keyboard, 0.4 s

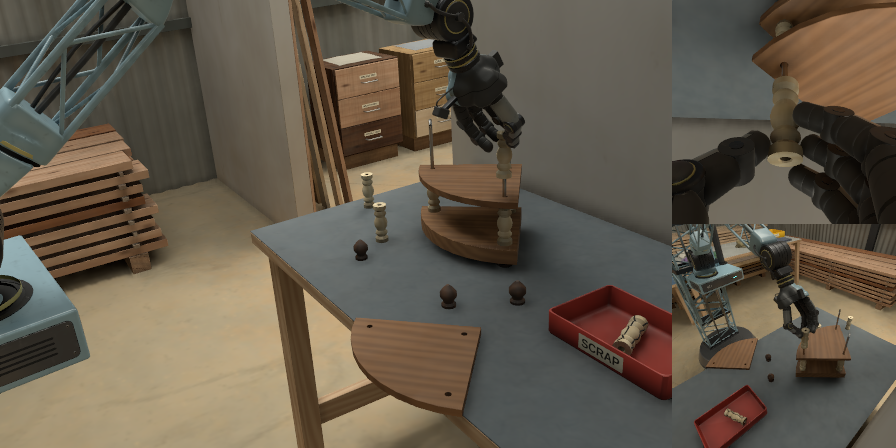R 280 400 1302, 42 87 26, -47 -3 88, 25, tips 0 -24 176, 30 16 176, 0 25 179, -30 16 177. Base. Camera 684, -4 39 92, 99 10 0

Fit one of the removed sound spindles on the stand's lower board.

> f35 x15 thumb 0 -3 0 middle 0 5 1
